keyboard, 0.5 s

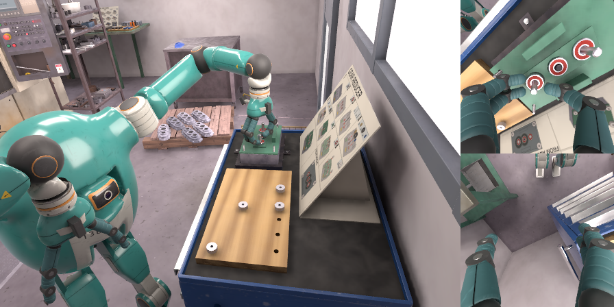R -304 460 388, 0 100 0, 60 0 80, 126, tips 0 -75 146, 12 74 147, -12 74 147. L 58 498 883, -1 100 -1, 77 1 63, 26, tips 0 18 131, 12 -25 135, -12 -25 136. Base. Camera 1534, -4 52 85, 100 8 0

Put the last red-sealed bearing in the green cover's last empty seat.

L> r2 s1 x12 index 0 9 -3 middle 0 10 -4
